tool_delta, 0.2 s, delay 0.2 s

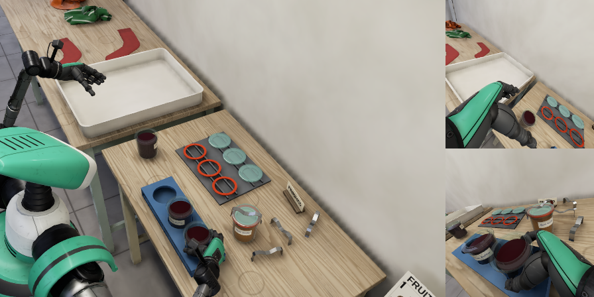R -21 1120 777, -52 59 61, 75 -1 66, 82, tips 15 -1 124, 23 96 125, 6 95 125, -11 43 56, -22 42 51. L -394 839 1216, 77 63 -14, -7 -14 -99, 96, tips 15 12 123, 21 -106 124, 4 -106 125, -13 -107 122, -28 -104 102. Base. Camera 1186, 3 68 74, 100 -5 0

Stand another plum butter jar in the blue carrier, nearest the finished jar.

R500500500500500500514t500489498i500510499m500511500r500498508l501498506 L500500500 B500500500
